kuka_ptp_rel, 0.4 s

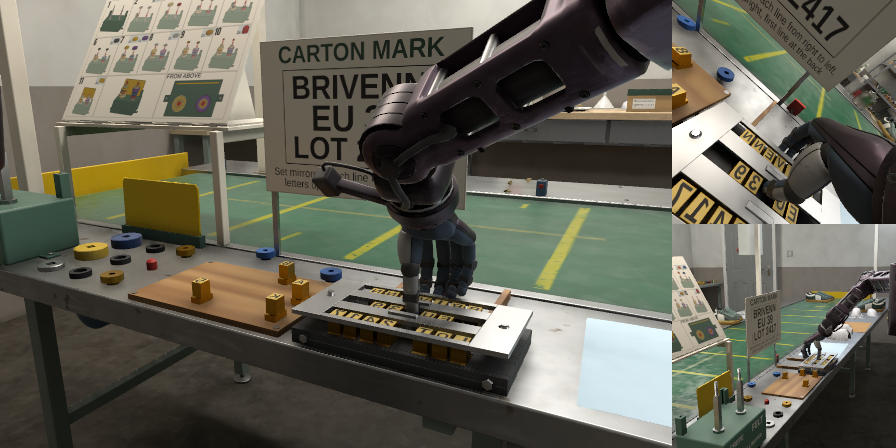R joints 87 59 -120 124 -152 57 -89, 447 -191 30, -1 2 -100, 100 1 -1, 37, tips 13 13 105, 18 63 105, 4 63 105, -11 63 102, -23 59 92. Torso joints 612. Base. Camera -54 -371 242, 84 48 -24, 49 -87 -1

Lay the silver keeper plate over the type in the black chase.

PTP_REL {A1 -0.79, A2 -0.88, A3 -1.30, A4 -1.21, A5 -1.93, A6 -0.99, A7 1.68}
GRIP(22.4)
